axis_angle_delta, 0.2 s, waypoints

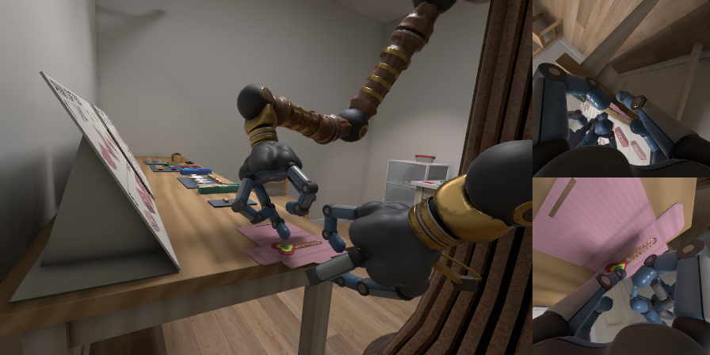R 612 -75 36, -11 45 -88, -23 85 47, 15, tips 0 0 179, 35 0 132, 0 35 132, -34 0 132. L 560 21 -10, 14 -71 -69, -14 68 -72, 15, tips 0 0 179, 34 0 132, 0 -34 133, -34 0 132. Camera 841 352 211, -39 -91 -15, -92 38 7

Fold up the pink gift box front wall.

right position: 0.3 0.5 -0.7; rotation: 0.71 0.34 -0.62 4.9; gripper: 1.5; thumb: 0.0 -0.1 0.0; index: 0.0 0.0 0.0; middle: 0.0 0.0 0.0; ring: 0.0 0.0 0.0
left position: 0.3 -1.7 -0.1; rotation: 0.43 -0.75 0.50 0.2; gripper: 1.4; thumb: 0.0 0.0 0.0; index: 0.0 0.0 0.0; middle: 0.0 0.0 0.0; ring: 0.0 0.0 0.0
